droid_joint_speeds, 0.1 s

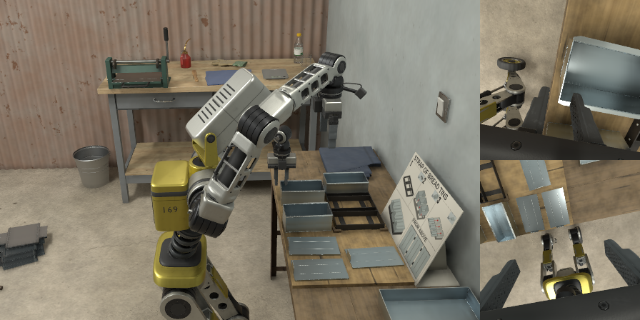R joints 155 3 -130 57 -22 107 -141, 399 -59 519, 0 0 -100, 0 -100 0, 110. L joints 35 91 -41 120 -93 84 -63, 326 395 120, 0 0 -100, 100 -5 0, 28. Torso joints 404. Base. Camera 98 -1371 1095, 3 90 -44, 100 -4 -2

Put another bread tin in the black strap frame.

[0.00, 0.00, 0.00, 0.00, 0.00, 0.00, 0.00, 0.00, -0.06, 0.13, -0.05, -0.20, 0.06, -0.15, -0.28, 0.74, 0.000, 0.000, 0.000, 0.00]
